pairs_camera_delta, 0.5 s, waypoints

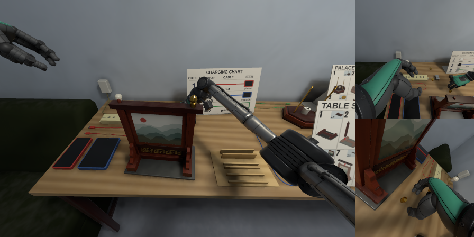R 10 38 596, 0 77 64, -100 6 -7, 46, tips 15 16 124, 24 77 125, 6 77 125, -10 40 66, -21 39 59. L -339 -146 325, 62 49 61, 25 61 -75, 38, tips 15 -20 125, 24 -73 126, 6 -73 125, -10 -40 66, -21 -39 60. Base. Head 0 30. Camera 1275, 0 -78 -63

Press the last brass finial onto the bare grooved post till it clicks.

R: position x=-1 y=+39 z=+18 rotation rx=+0.0 ry=-0.6 rz=-0.5 grip=-15 thumb thumb_x=+0 thumb_y=+7 thumb_z=+0 index index_x=+0 index_y=-9 index_z=+0 middle middle_x=+0 middle_y=-11 middle_z=+0 ring ring_x=+0 ring_y=+0 ring_z=+0 little little_x=+0 little_y=+0 little_z=+0 | L: position x=+0 y=+0 z=+0 grip=-1 thumb thumb_x=+0 thumb_y=+0 thumb_z=+0 index index_x=+0 index_y=+0 index_z=+0 middle middle_x=+0 middle_y=+0 middle_z=+0 ring ring_x=+0 ring_y=+0 ring_z=-1 little little_x=+0 little_y=+0 little_z=+0 | base forward=+0 left=+0 turn_left=+0.0
